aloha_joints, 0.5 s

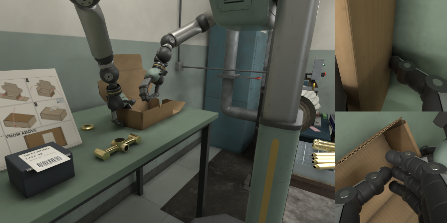R joints 71 29 -107 102 -34 -6 87, 434 53 127, -1 58 -81, 41 74 53, 0, tips 0 -8 144, 23 3 146, 0 7 148, -23 2 146. L joints 72 33 -116 84 -41 -1 50, 497 147 19, -1 -27 -96, -2 96 -27, 5, tips 0 5 142, 23 -18 146, 0 -18 146, -23 -18 146. Torso joints 887. Base. Camera -155 791 336, 52 -81 -28, -84 -55 2
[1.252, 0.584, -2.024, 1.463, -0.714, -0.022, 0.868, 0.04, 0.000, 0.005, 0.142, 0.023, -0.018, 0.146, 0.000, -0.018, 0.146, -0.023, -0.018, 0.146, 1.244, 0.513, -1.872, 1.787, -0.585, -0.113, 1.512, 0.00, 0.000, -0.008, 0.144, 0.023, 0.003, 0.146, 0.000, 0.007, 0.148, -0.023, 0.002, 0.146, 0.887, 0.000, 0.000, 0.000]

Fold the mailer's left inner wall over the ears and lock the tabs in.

[1.251, 0.587, -2.023, 1.464, -0.710, -0.019, 0.864, 0.06, 0.000, 0.006, 0.142, 0.023, -0.019, 0.146, 0.000, -0.019, 0.146, -0.023, -0.019, 0.146, 1.244, 0.513, -1.873, 1.787, -0.585, -0.113, 1.511, 0.00, 0.000, -0.005, 0.143, 0.023, 0.003, 0.146, 0.000, 0.003, 0.146, -0.023, 0.003, 0.146, 0.887, 0.000, 0.000, 0.000]
